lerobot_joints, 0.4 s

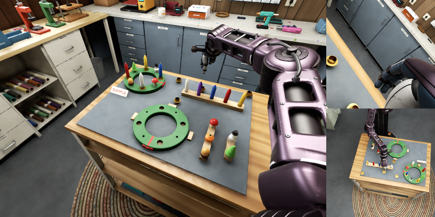R joints 101 45 -115 50 85 -52 38, 639 -416 1023, 0 0 -100, 89 -45 0, 33, tips 13 17 104, 20 62 105, 5 63 105, -8 34 56, -18 33 51. Torso joints 674. Base. Head -20 46. Camera 106 -30 1399, 66 -23 -71, -33 -94 -1
{"j1.pos": 101.1, "j2.pos": 45.5, "j3.pos": -114.5, "j4.pos": 50.4, "j5.pos": 84.7, "j6.pos": -51.9, "j7.pos": 37.8, "grip.pos": 41, "thumb_x.pos": 12.7, "thumb_y.pos": 16.5, "thumb_z.pos": 104.2, "index_x.pos": 19.6, "index_y.pos": 62.1, "index_z.pos": 104.9, "middle_x.pos": 5.3, "middle_y.pos": 62.5, "middle_z.pos": 104.9, "ring_x.pos": -8.4, "ring_y.pos": 33.9, "ring_z.pos": 55.9, "little_x.pos": -18.3, "little_y.pos": 33.1, "little_z.pos": 50.6, "t1.pos": 673.6, "forward.pos": 0.0, "left.pos": 0.0, "turn_left.pos": 0.0, "pan.pos": -19.5, "tilt.pos": 46.0}

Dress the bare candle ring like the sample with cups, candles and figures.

{"j1.pos": 91.2, "j2.pos": 43.2, "j3.pos": -112.4, "j4.pos": 42.2, "j5.pos": 85.1, "j6.pos": -44.9, "j7.pos": 36.4, "grip.pos": 41, "thumb_x.pos": 12.8, "thumb_y.pos": 16.2, "thumb_z.pos": 104.3, "index_x.pos": 19.6, "index_y.pos": 62.2, "index_z.pos": 105.0, "middle_x.pos": 5.3, "middle_y.pos": 62.9, "middle_z.pos": 104.9, "ring_x.pos": -8.4, "ring_y.pos": 33.9, "ring_z.pos": 55.9, "little_x.pos": -18.1, "little_y.pos": 33.1, "little_z.pos": 50.7, "t1.pos": 673.6, "forward.pos": 0.0, "left.pos": 0.0, "turn_left.pos": 0.0, "pan.pos": -19.5, "tilt.pos": 46.0}
